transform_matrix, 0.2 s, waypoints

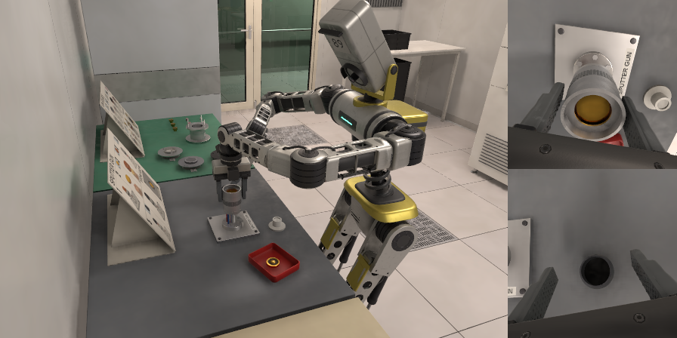R 467 -177 80, 54 12 -83, 22 -98 0, 87. L 488 13 120, 0 0 -100, -100 1 0, 65. Base. Camera 680 1051 740, -22 -87 -45, -97 24 0
right matrix: 0.810 0.221 0.543 0.467 0.186 -0.975 0.121 -0.177 0.556 0.003 -0.831 0.080; gripper: 0.087
left matrix: -0.015 -1.000 0.002 0.488 -1.000 0.015 0.002 0.013 -0.002 -0.002 -1.000 0.120; gripper: 0.065
base: 0.000 0.000 0.000

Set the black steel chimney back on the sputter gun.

right matrix: 0.810 0.221 0.543 0.467 0.186 -0.975 0.121 -0.177 0.556 0.003 -0.831 0.078; gripper: 0.084
left matrix: -0.178 -0.984 0.001 0.487 -0.984 0.178 0.002 0.013 -0.002 -0.001 -1.000 0.120; gripper: 0.048
base: 0.000 0.000 -0.001
